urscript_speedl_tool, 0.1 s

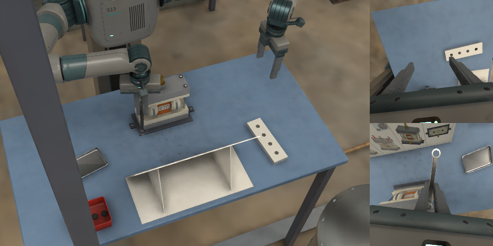R -102 1342 1033, 0 100 0, -100 0 -5, 13. L 344 1302 1225, 0 100 0, 36 0 -93, 98. Base. Camera 2420, 3 81 59, 100 -3 0

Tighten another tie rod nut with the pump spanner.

speedl(in_tool([-0.002, 0.048, 0.000, 0.04, 0.00, 0.70]), a=5) # right
rq_move(255) # right
speedl(in_tool([0.000, 0.000, 0.000, 0.00, 0.00, 0.00]), a=5) # left
rq_move(60) # left
set_base([0.000, 0.000, 0.00])
